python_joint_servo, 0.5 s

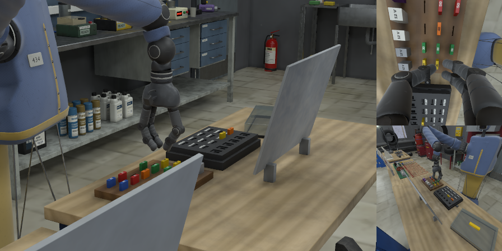R joints 126 44 -126 123 -68 17 0, 638 -246 94, -1 1 -100, -97 26 1, 12, tips 0 -18 176, 15 17 178, -15 17 178. Torso joints 597. Base. Camera 1141 -1852 624, -25 93 -27, 97 26 1
arm.servo_j([2.206, 0.760, -2.191, 2.152, -1.190, 0.296, -0.005])
arm.gripper.move(0.012)
arm.move_thumb(0.000, -0.018, 0.176)
arm.move_index(0.015, 0.017, 0.178)
arm.move_middle(-0.015, 0.017, 0.178)
torso.move(0.597)
base.move(0.000, 0.000, 0.000)

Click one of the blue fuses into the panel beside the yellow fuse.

arm.servo_j([2.322, 1.014, -2.291, 2.249, -1.303, 0.252, -0.174])
arm.move_thumb(0.000, -0.018, 0.177)
arm.move_middle(-0.015, 0.016, 0.178)
